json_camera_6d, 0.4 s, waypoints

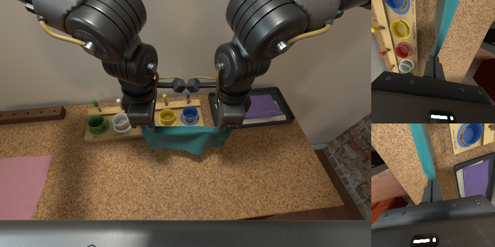R 98 6 488, 0 56 83, -1 -83 56, 2. L -95 6 490, 0 56 83, 0 83 -56, 2. Base. Head 0 56. Camera 1440, 0 -56 -83
{"right": {"position": [0.098, 0.006, 0.488], "rotation": [-1.000, 0.006, -0.003, -0.007, -0.828, 0.561], "gripper": 0.002}, "left": {"position": [-0.095, 0.006, 0.490], "rotation": [1.000, 0.000, -0.006, -0.003, 0.829, -0.559], "gripper": 0.002}, "base": [0.000, 0.000, 0.000], "head": [0.001, 0.978]}

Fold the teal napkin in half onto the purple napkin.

{"right": {"position": [0.097, 0.007, 0.489], "rotation": [-1.000, 0.007, 0.003, -0.004, -0.829, 0.560], "gripper": 0.000}, "left": {"position": [-0.098, 0.006, 0.490], "rotation": [1.000, 0.003, -0.003, -0.005, 0.830, -0.558], "gripper": 0.002}, "base": [0.000, 0.000, -0.212], "head": [0.017, 0.973]}
